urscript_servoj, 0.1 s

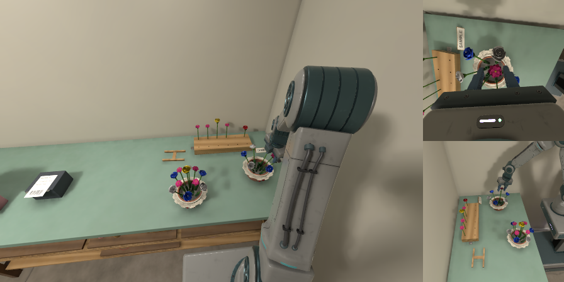R joints 15 19 -8 118 2 27 53, 507 -192 168, 24 -14 -96, -95 -24 -20, 44. Torso joints 517. Base. Camera 7 142 736, 74 -7 -67, -10 -100 0
servoj([0.2669, 0.3369, -0.1441, 2.0626, 0.0290, 0.4691, 0.9173])
rq_move(154)
set_torso([0.517])
set_base([0.000, 0.000, 0.0000])

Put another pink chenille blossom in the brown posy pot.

servoj([0.2627, 0.3025, -0.1497, 2.0566, 0.0231, 0.5082, 0.9194])
set_base([0.000, 0.000, -0.0005])
